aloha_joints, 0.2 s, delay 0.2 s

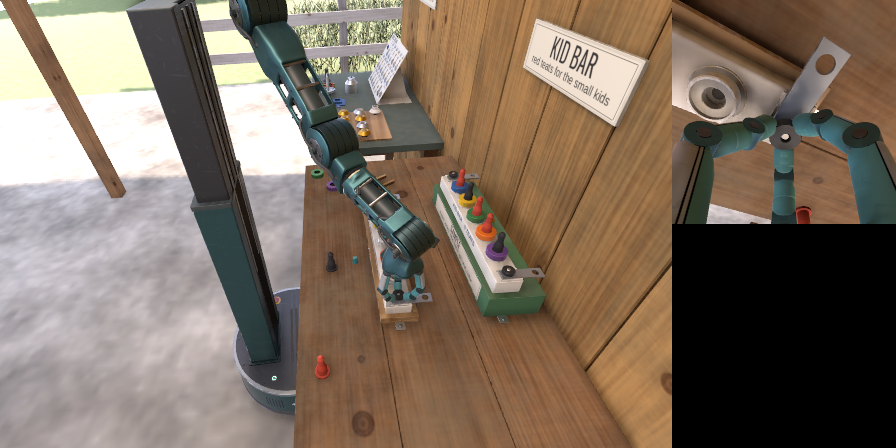R joints 61 44 32 22 -108 36, 333 -380 73, 0 -2 -100, -10 -99 2, 19, tips 0 -16 150, 15 9 151, -17 10 152. Torso joints 840. Base. Camera 155 -908 747, 5 77 -64, 99 -11 -5
[1.067, 0.765, 0.565, 0.384, -1.890, 0.622, 0.13, 0.000, -0.016, 0.150, 0.015, 0.009, 0.151, -0.017, 0.010, 0.152, 0.840, 0.000, 0.000, 0.000]

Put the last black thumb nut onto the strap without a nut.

[1.140, 0.510, 1.044, 0.690, -1.632, 1.463, 0.25, 0.000, 0.019, 0.126, -0.028, -0.014, 0.108, 0.028, -0.016, 0.107, 0.840, 0.000, 0.000, 0.000]
